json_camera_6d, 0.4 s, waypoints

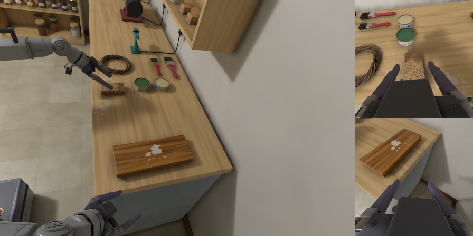R -149 259 563, 32 13 94, 71 62 -33, 80. L -324 -176 907, 50 41 76, 28 75 -60, 80. Camera 676, 23 -65 -72
{"right": {"position": [-0.149, 0.259, 0.563], "rotation": [0.621, -0.776, -0.108, 0.713, 0.617, -0.332], "gripper": 0.080}, "left": {"position": [-0.324, -0.176, 0.907], "rotation": [0.817, -0.513, -0.262, 0.281, 0.752, -0.596], "gripper": 0.080}}

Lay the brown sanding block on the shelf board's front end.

{"right": {"position": [-0.148, 0.259, 0.564], "rotation": [0.622, -0.776, -0.107, 0.713, 0.618, -0.332], "gripper": 0.080}, "left": {"position": [-0.321, -0.151, 0.940], "rotation": [0.920, -0.387, -0.057, 0.281, 0.755, -0.593], "gripper": 0.080}}
